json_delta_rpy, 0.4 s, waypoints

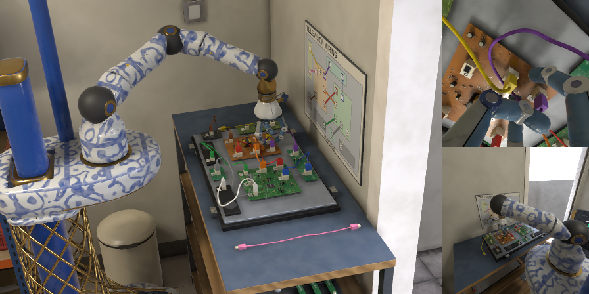R 600 59 59, 2 4 -100, 8 -100 -4, 38, tips 0 29 102, 23 13 147, -22 12 146. Base. Camera 107 -1699 1053, 16 86 -49, 97 -22 -6

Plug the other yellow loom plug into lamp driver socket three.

{"arm": {"position": {"x": 0.8, "y": -21.0, "z": 50.8}, "thumb": {"thumb_x": 0.0, "thumb_y": 0.3, "thumb_z": 0.1}, "index": {"index_x": -0.2, "index_y": -0.5, "index_z": 0.0}, "middle": {"middle_x": -1.1, "middle_y": 0.3, "middle_z": 0.5}}, "base": {"forward": 0.0, "left": 0.2, "turn_left": 0.0}}
